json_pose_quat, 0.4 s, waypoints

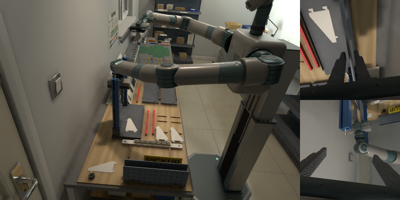R 713 -223 500, 38 80 -47, -87 48 13, 126. L 755 -25 174, 0 -17 -98, 100 -2 0, 22. Base. Camera 587 1045 861, -2 -85 -53, -100 -2 7
{"right": {"position": [0.713, -0.223, 0.500], "rotation": [0.415, -0.405, 0.754, 0.308], "gripper": 0.126}, "left": {"position": [0.755, -0.025, 0.174], "rotation": [0.061, 0.712, 0.697, -0.062], "gripper": 0.022}, "base": [0.000, 0.000, 0.000]}

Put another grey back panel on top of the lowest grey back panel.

{"right": {"position": [0.713, -0.222, 0.500]}, "left": {"position": [0.755, -0.024, 0.187], "rotation": [0.062, 0.712, 0.697, -0.063], "gripper": 0.026}}
